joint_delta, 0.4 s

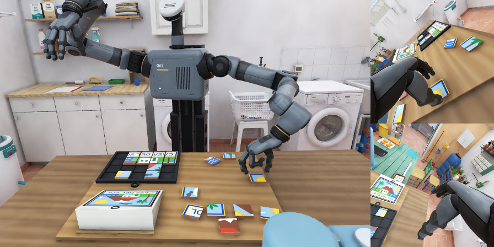R joints 92 79 -52 112 87 -92 55, 562 -199 453, 0 0 -100, 100 0 0, 96, tips 17 -13 122, 29 106 123, 6 107 125, -18 107 121. L joints 2 77 -5 99 112 -73 -69, 470 414 57, 1 -1 -100, -27 96 -1, 57, tips 17 -10 124, 27 -84 125, 6 -84 125, -13 -40 67. Torso joints 717. Base. Camera 1251 410 497, -90 -29 -34, -29 96 -3

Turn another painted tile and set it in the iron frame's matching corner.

R500499500499500500500500i500500500m500500500r500500500 L513490487481493485481501t499500500i500500500m500500500r500500500 B500500500
